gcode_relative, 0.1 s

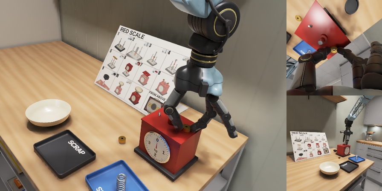R 601 -516 155, -1 0 -100, 33 -94 -1, 18, tips 0 -23 175, 30 114 166, 0 19 177, -30 114 165. Camera 72 -541 514, 84 25 -49, 34 -94 9

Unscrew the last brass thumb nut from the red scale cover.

G91 G1 X0.0 Y0.0 Z0.0 A0.1 B-0.2 C9.3 S3.4
M100 (index) 0.0 -2.4 1.3
M100 (ring) 0.0 -2.4 1.3
